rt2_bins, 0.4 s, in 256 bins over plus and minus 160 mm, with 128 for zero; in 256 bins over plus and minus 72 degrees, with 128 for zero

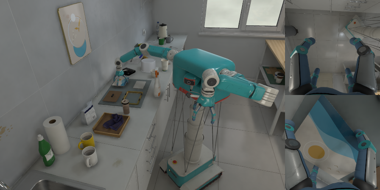R 341 -738 889, 0 -1 -100, 70 71 0, 126, tips 0 -97 106, 73 0 122, 0 99 106, -66 0 123. L 401 401 1199, 1 -5 -100, -3 -100 5, 112, tips 0 63 123, 63 0 124, 0 -63 124, -63 0 124. Base. Camera 1083 966 1852, -43 -74 -53, -85 53 -5

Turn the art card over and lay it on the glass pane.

0 128 134 196 128 128 128 0 128 128 128 128 128 128 128 128 128 128 128 128 136 78 106 105 119 118 78 128 123 128 117 128 128 128 139 128 139 128 128 128 128 128
